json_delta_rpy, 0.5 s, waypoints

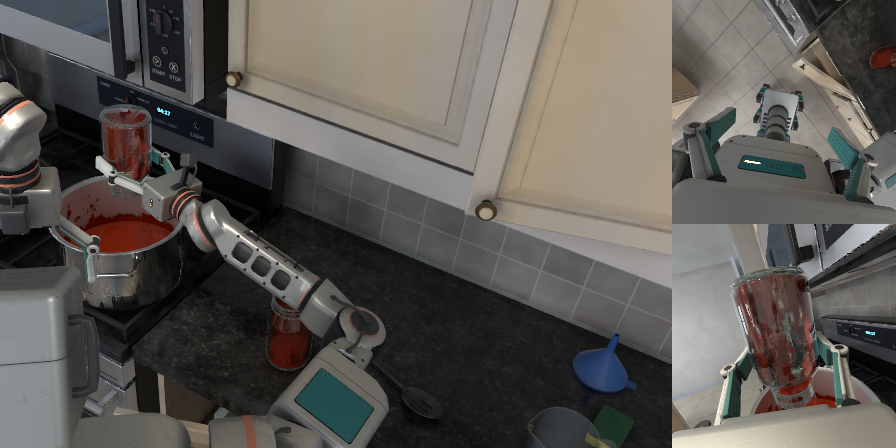R 784 -91 1297, 79 61 8, 62 -78 -7, 95. L 343 11 1368, 0 0 -100, 0 -100 0, 144. Camera -500 -203 2115, 77 -20 -60, -18 -98 10

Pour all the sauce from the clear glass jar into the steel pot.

{"right": {"position": {"x": -0.4, "y": 0.1, "z": 1.1}, "rotation": {"roll": 0.1, "pitch": -0.1, "yaw": 0.0}, "grip": 0.52}, "left": {"position": {"x": -0.4, "y": 0.0, "z": 0.1}}}
